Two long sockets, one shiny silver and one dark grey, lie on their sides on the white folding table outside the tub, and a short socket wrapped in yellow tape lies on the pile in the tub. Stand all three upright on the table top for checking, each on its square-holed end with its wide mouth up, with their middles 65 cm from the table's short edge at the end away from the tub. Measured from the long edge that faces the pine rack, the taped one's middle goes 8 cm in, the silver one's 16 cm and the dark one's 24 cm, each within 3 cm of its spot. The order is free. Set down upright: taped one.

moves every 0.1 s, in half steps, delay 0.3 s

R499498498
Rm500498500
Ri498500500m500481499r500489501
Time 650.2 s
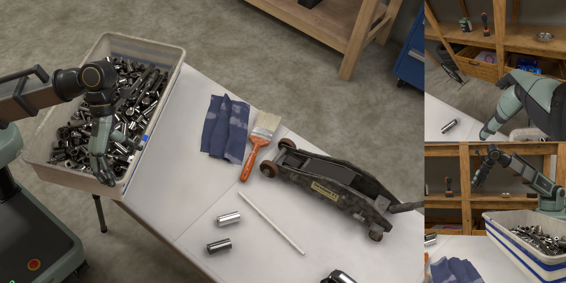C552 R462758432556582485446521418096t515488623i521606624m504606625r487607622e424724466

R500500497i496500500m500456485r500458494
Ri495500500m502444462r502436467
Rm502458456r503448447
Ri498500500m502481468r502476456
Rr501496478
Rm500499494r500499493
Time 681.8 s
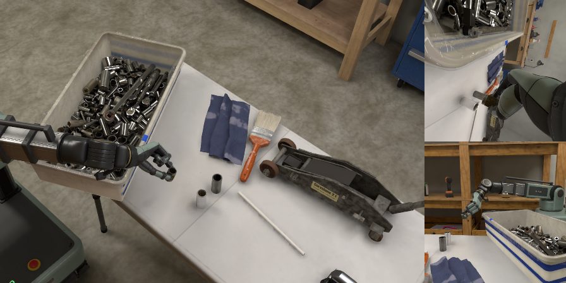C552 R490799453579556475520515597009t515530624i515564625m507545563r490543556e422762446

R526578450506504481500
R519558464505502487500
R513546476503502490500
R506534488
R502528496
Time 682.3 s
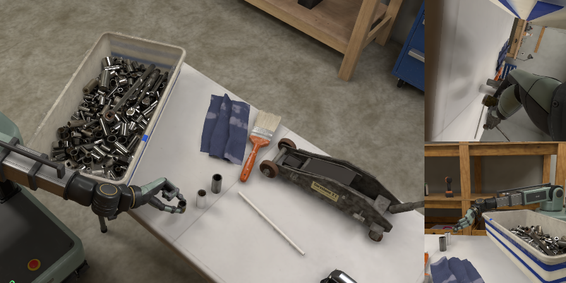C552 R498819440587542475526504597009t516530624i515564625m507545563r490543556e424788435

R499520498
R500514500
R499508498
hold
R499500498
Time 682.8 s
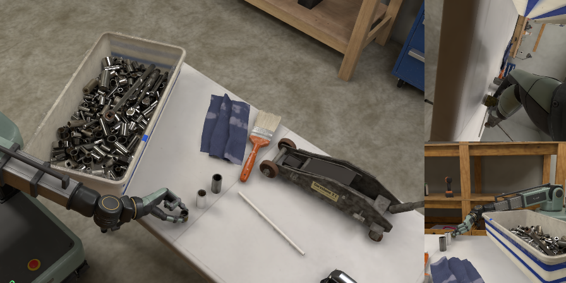C552 R499826438588540475527502596009t516530624i515564625m507545563r490543556e425797432

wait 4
R500500500
hold
hold
hold
R497500500t501518494i503483494
R497502500t501512497i502488497
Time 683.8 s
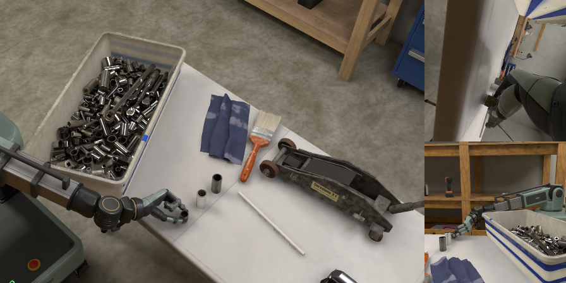C552 R499827438588540475527502596009t516530624i515564625m507545563r490543556e425798432

R497502500t500504499i501496499
Rt500499500i499500500
Ri500501500
Rt500499500
Ri500501500
Rt500497500i500502500
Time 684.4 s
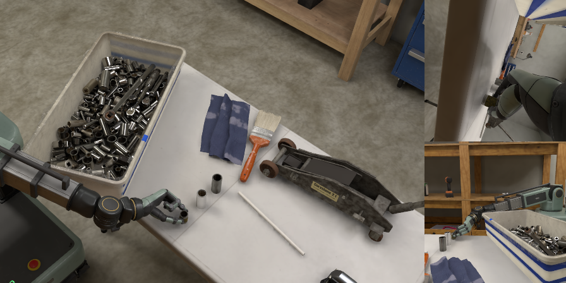C552 R499828438588540475527502596012t515528625i515566625m507545563r490543556e425798433

Rt500492500i500507500m500499503r500499503
Rm500499507r500499505
Ri500504500m499498507r500499505
Rm499500506r500499505
Rm499500505r500499505
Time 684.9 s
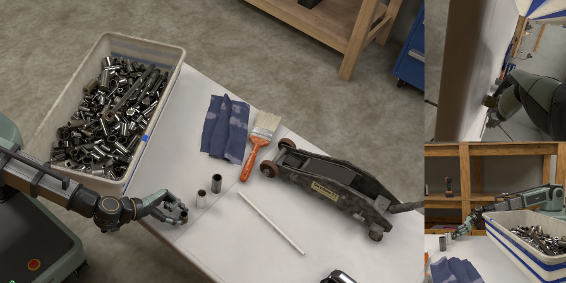C552 R499828438588540475527502596017t515525625i515569626m507545563r490543556e425798433

R497498500m500500502r500498504
R491486501m500500502r500499503
R485472503
R476450505
R471434508502500499500
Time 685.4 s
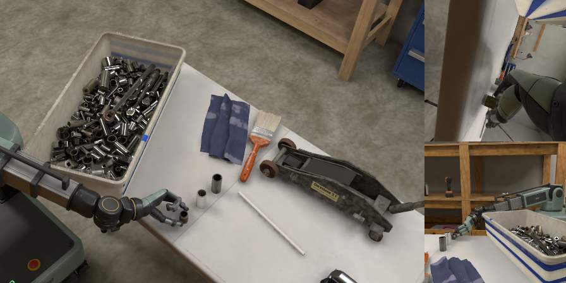C552 R498828438588540475527502596023t515520625i515573626m506543573r490541565e425798433

R469414508
R473400507m500500501
R476392505
R479392505
R482402503500500500500
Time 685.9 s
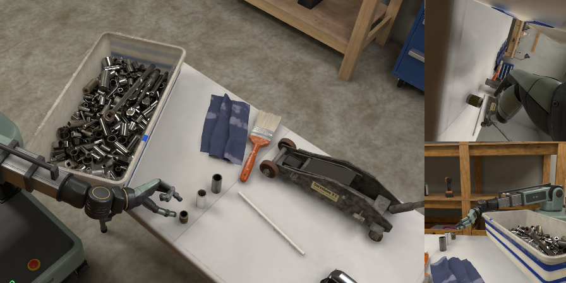C552 R493815440588540475527502596023t515520625i515573626m506543573r490540566e420789434

R485418503
R491448501
R496474501
hold
hold
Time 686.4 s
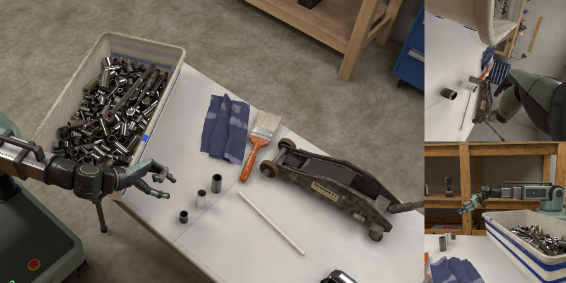C552 R489794441588540475527502596023t515520625i515573626m506543574r490540566e415771436

hold
hold
hold
hold
hold
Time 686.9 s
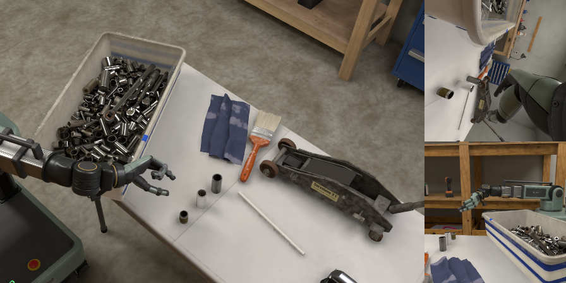C552 R489792442588540475527502596023t515520625i515573626m506543574r490540566e415769436

hold
hold
hold
hold
hold
